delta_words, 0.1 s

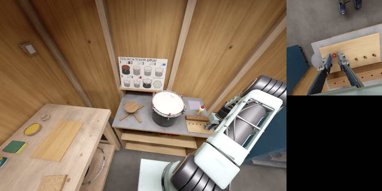R 553 776 375, 0 100 0, -99 0 11, 23. Base. Camera 809, 0 71 70, 100 0 0

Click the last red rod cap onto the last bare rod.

R right 0 close 16
